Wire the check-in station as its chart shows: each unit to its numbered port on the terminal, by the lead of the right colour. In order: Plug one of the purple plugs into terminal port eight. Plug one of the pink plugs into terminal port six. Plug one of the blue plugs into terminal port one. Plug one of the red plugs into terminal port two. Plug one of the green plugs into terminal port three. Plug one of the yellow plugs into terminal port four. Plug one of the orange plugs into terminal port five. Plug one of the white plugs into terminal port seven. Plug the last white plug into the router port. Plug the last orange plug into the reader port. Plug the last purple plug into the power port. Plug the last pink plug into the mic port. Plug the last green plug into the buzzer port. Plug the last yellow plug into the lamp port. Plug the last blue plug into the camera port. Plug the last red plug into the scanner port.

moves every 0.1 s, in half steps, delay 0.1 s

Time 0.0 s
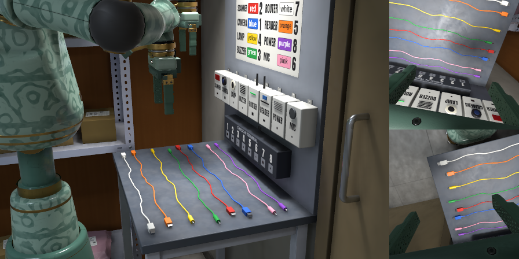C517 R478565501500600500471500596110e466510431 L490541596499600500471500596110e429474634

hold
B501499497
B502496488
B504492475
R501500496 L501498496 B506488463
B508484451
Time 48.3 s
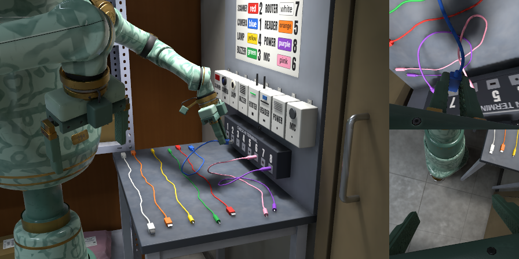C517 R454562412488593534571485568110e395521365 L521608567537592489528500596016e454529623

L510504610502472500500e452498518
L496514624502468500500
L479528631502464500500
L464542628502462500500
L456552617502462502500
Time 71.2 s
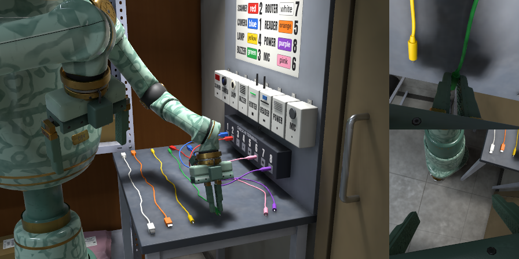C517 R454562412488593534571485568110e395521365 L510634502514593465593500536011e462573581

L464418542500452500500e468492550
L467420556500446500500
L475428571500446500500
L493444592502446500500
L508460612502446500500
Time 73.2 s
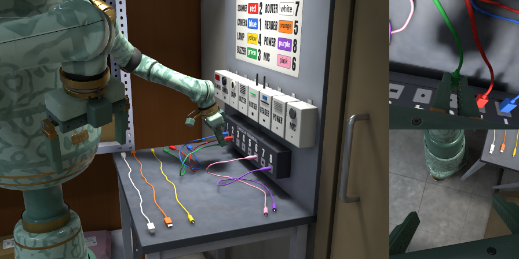C517 R454562412488593534571485568110e395521365 L524625601536593511470500596011e441550618

L509500503
hold
hold
hold
hold
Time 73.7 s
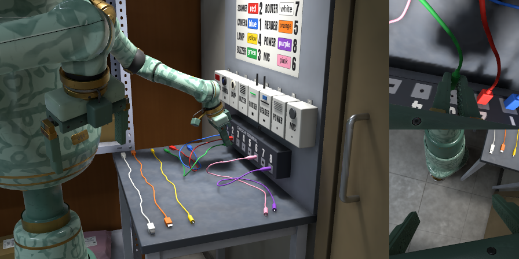C517 R454562412488593534571485568110e395521365 L526625601536593511471500596011e442550617

hold
hold
hold
L501500506500498498500
L504500512
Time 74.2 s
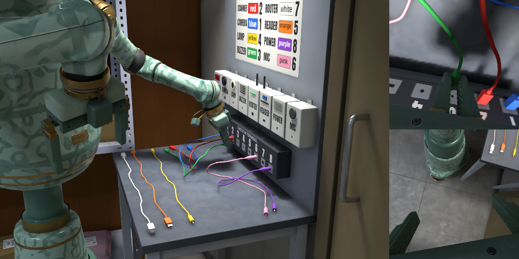C517 R454562412488593534571485568110e395521365 L526625601536593511471500596011e442550617

L506500511
L507498507
L505498503
L502500502
hold
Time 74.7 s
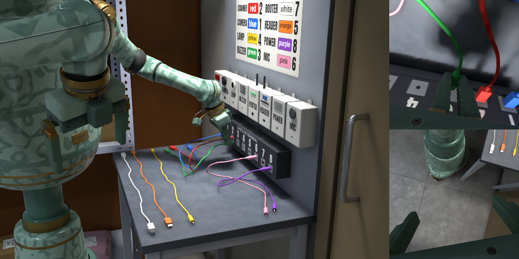C517 R454562412488593534571485568110e395521365 L528625603536592511470500595011e442550617

hold
hold
hold
L502498502
L507498503
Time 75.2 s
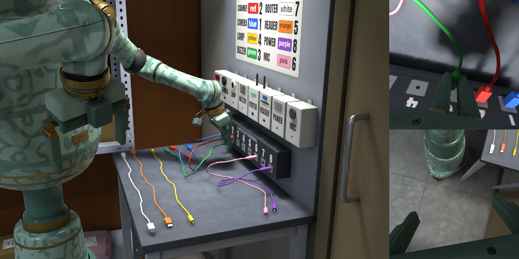C517 R454562412488593534571485568110e395521365 L528625603536592511470500595011e443550617

L509498503
L511498502
L511498502
L511500504
L511500504
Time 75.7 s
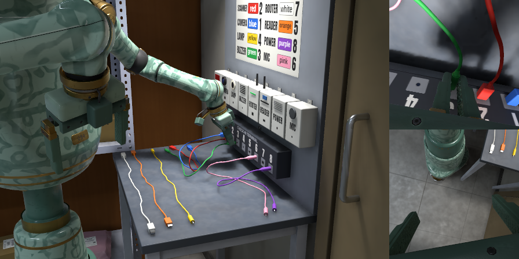C517 R454562412488593534571485568110e395521365 L530625604536593511470500595011e444550616

L513500506
L513500506
L515500506
L517500507
L521500507
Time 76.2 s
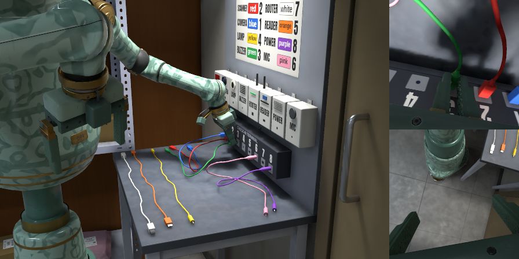C517 R454562412488593534571484568110e395521365 L531625604535593511470500595011e446551616

L519500507
L502502502500500500500
L502500502500500498500
hold
hold
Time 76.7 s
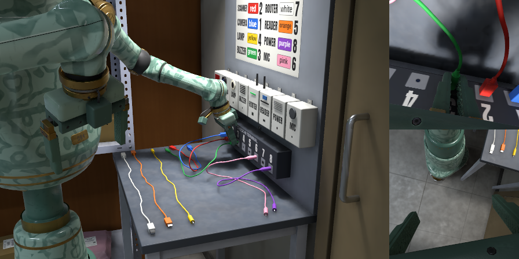C517 R454562412488593534571485568110e395521365 L532625605535593511470501595011e446550616

hold
hold
hold
L500498500
L496498501
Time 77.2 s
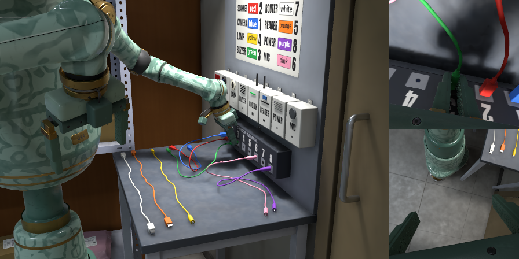C517 R454562412488593534571485568110e395521365 L532625605535593511470501595011e446551616

L496498501500500500500
hold
hold
L496498499
L498498500
hold
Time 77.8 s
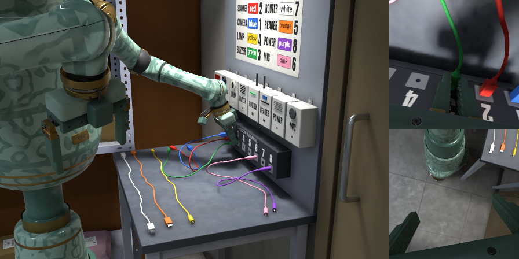C517 R454562412488593534571485568110e395521365 L532625605536593511470501595011e446550616

hold
hold
L500500500
hold
hold
hold
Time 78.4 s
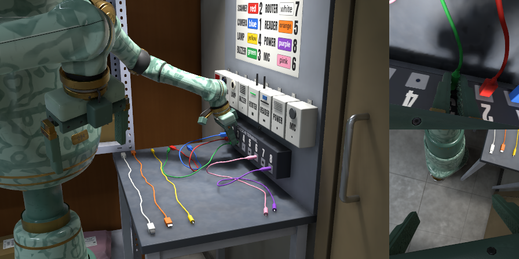C517 R454562412488593534571485568110e395521365 L532625605536593511470501595011e446551616

L498500500500500500512
hold
hold
L500498500
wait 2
L496496499
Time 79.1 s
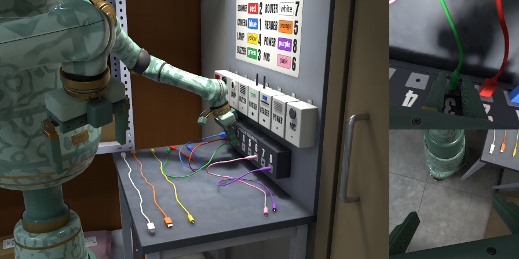C517 R454562412488593534571485568110e395521365 L532625605536593511470501595023e446550616

L483482495
L467468487500502500500
L463470472500510500500
L466482455500520500500
L471494432500536500500
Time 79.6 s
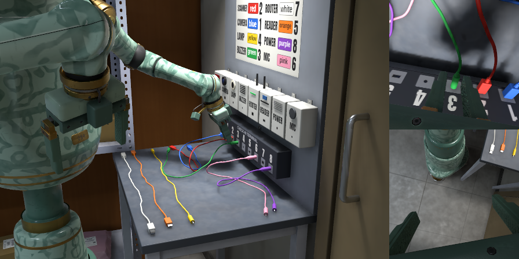C517 R454562412488593534571485568110e395521365 L525619599537593508477500597023e441546620

L469500412500548502503
L465504400500554502500
L462506395498554500500
L461508389498556500500
L461512385498556500500
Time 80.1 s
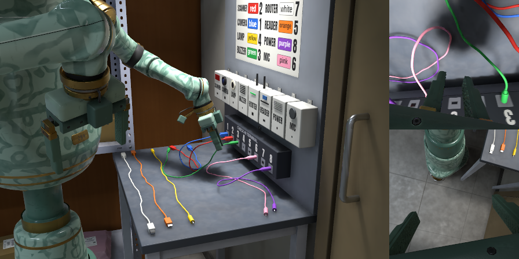C517 R454562412488593534571485568110e395521365 L516620573537593492523500597026e442546620

L460514379498556502500
L459518377498554502500
L459518377498554500500
L459518375498556500500e516560449
L459518375500554500500
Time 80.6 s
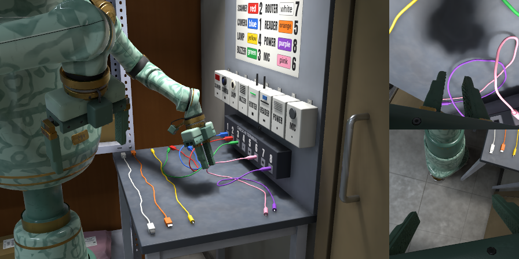C517 R454562412488593533571485568110e395521365 L505625541528593475567500574026e446558610

L457518377498550500500
L457518375498550500500
L457518377498550500500
L465518396500544500500
L473520419500534500500
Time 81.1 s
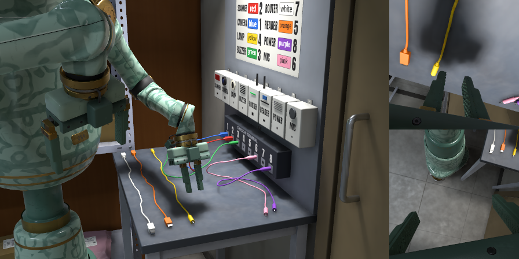C517 R454562412488593533571485568110e395521365 L495630510515593466592499538026e452572592

L485528446498522500500
L494534466498512500500
L498524486
L499508494
L500500500500500500500
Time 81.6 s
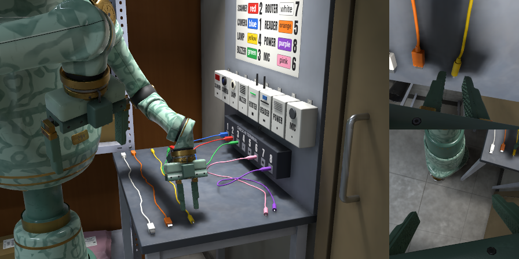C517 R454562412488593534571485568110e395521365 L493636501511593464596500528026e453575585

hold
L500502502
L502514500500498500500
L502526498500496500500
L502530498500496500500
L500528500
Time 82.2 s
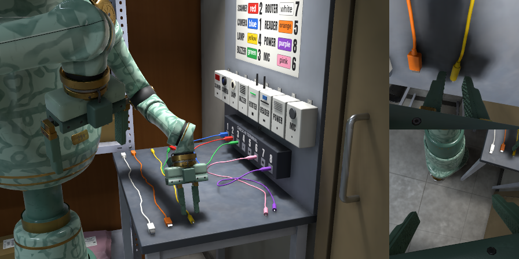C517 R454562412488593534571485568110e395521365 L493640501511593464596500529026e453576583

L500522500
L498514500
hold
L498502500500500500474
hold
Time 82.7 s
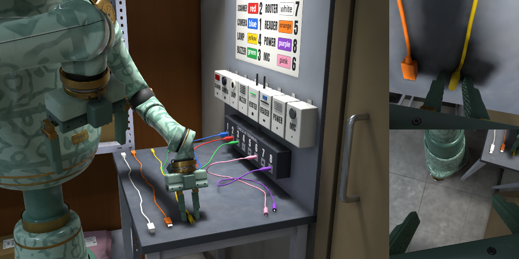C517 R454562412488593534571485568110e395521365 L493643500511593464596500529018e452577582

L502502502
hold
hold
hold
L502476502500498500500
L500450502500494500500
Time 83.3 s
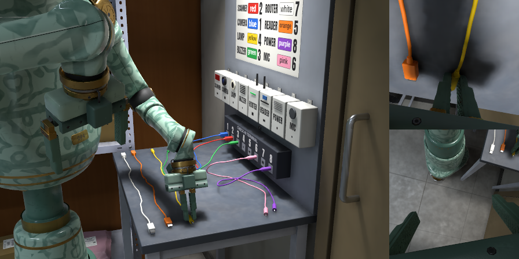C517 R454562412488593534571485568110e395521365 L493642501511593464595500530010e452577583

L491434508500486500500
L480430515500478500500e482496523
L466420530500464500500e465496532
L463412545502452500500e458494539
L483422568502448500500e463482547
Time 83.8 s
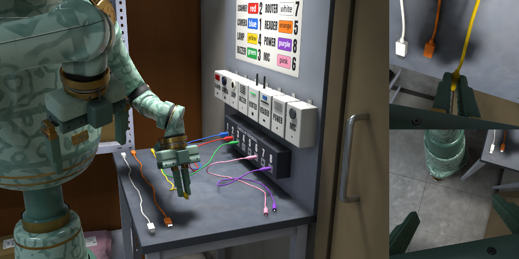C517 R454562412488593534571485568110e395521365 L488622507520593468585500553010e446575590

L513438589502446500500e473472555
L543462602500448500500
L564482607500452500500
L579494609502456500500
L583498608502460500500
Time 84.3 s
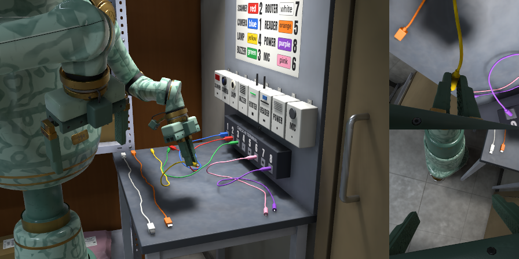C517 R454562412488593534571485568110e395521365 L499613533531593480553500585010e443565605

L582500606502462498500e503466532
L580500606500462498500e502472524
L576504607500458498500e503480516
L571508610502452500500e502488510
L555518613502450500500e494498503
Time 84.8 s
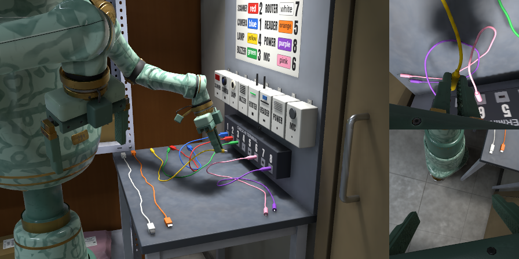C517 R454562412488593534571485568110e395521365 L520614561536593493519501598010e444558611

L539528611502448500500e488504500
L514538599502448498500
L500540583502450498500
L500532561502462500500
L511524543502474500500
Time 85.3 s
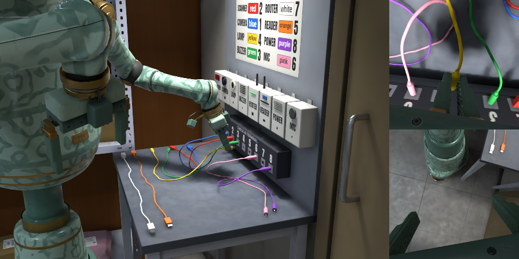C517 R454562412488593534571485568110e395521365 L525623585536593509476500597010e440560610

L527516528502488500500
L534510519500496500500
L524502508
L509500503
hold
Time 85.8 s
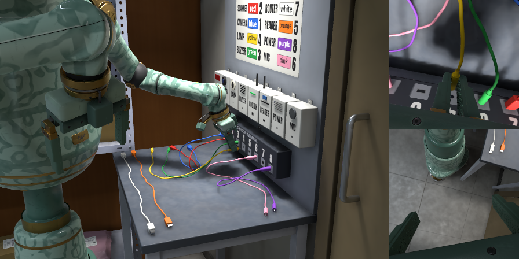C517 R454562412488593534571485568110e395521365 L531625589536593511470500596010e444561608

hold
L501498506
L506496511500498500500
L508496511
L507496507
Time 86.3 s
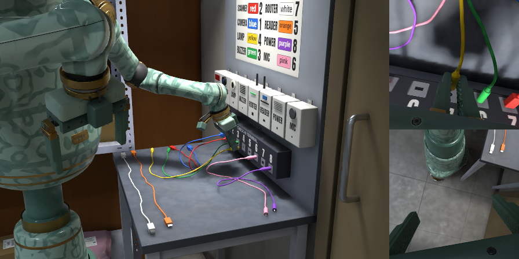C517 R454562412488593534571485568110e395521365 L532625591536593511470500595010e445561608

L505498503
hold
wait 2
L502500502
L506500501
L509500503
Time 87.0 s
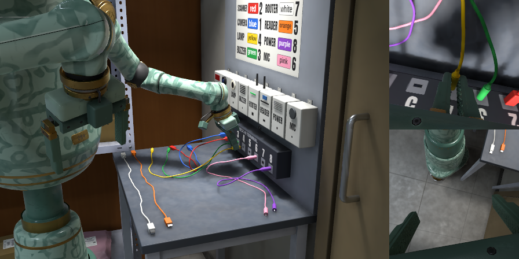C517 R454562412488593534571485568110e395521365 L533625591536593511470500595010e446561608

L509500503
L509500505
L511500504
L513500506
L517500507500500498500
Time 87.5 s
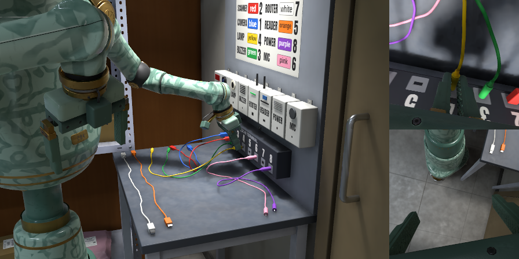C517 R454562412488593534571484568110e395521365 L534625592535593511470500595010e447561607

L517500507
L520500509
L517500507
L502500502500500500500
L502500502500500498500
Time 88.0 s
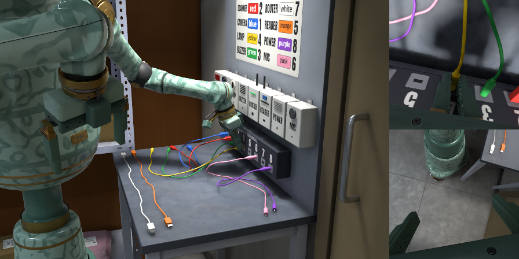C517 R454562412488593534571484568110e395521365 L536625592535593510470501595010e449561607

hold
hold
hold
hold
L500498500
